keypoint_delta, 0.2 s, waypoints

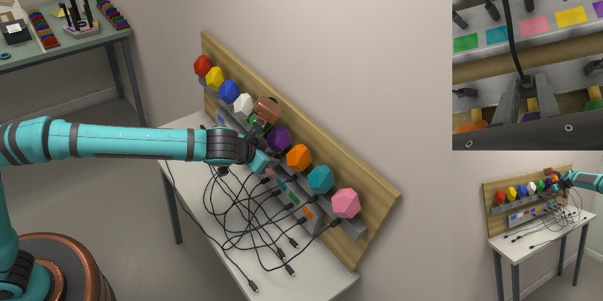R 133 737 671, 65 64 41, -54 0 84, 22. Camera 1761, 0 72 69, 100 0 0

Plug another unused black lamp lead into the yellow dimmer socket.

R495498498
